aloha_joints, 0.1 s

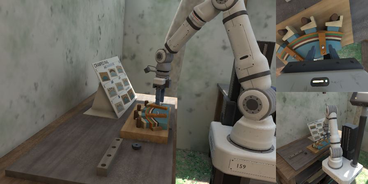R joints 122 21 118 0 41 -19, -178 -383 125, 0 -1 -100, -97 23 0, 45. Torso joints 469. Base. Camera 963 -255 457, -95 -20 -25, -23 97 7
[2.128, 0.358, 2.058, 0.003, 0.720, -0.327, 0.41, 0.469, 0.000, 0.000, 0.000]

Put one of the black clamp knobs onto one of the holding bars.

[2.070, 0.311, 2.077, 0.002, 0.754, -0.366, 0.41, 0.469, 0.000, 0.000, 0.000]
